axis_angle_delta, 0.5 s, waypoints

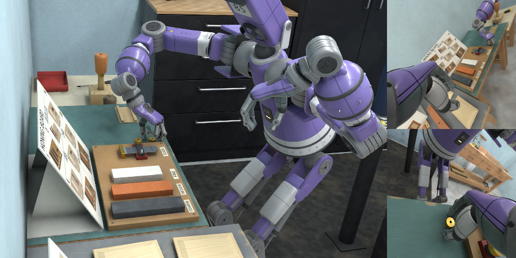R 407 -182 15, 0 0 -100, -70 71 0, 31, tips 15 23 125, 24 69 126, 6 70 125, -10 40 66. L 421 382 340, 0 0 -100, -65 76 0, 30, tips 15 -24 124, 21 -69 126, 4 -69 125, -12 -70 122. Base. Camera 1142 1139 834, -51 -73 -45, -85 53 9

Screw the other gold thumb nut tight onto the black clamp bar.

right position: 0.0 0.0 -0.1; rotation: 0.77 0.64 -0.06 0.1; gripper: 0.5; thumb: 0.0 0.8 0.0; index: 0.0 -1.0 0.0; middle: 0.0 -1.0 0.0; ring: 0.0 0.0 0.0
left position: 0.0 0.0 0.0; gripper: 3.0; thumb: 0.0 0.0 0.0; index: 0.0 0.0 0.0; middle: 0.0 0.0 0.0; ring: 0.0 0.0 0.0
base: 0.0 0.0 0.0
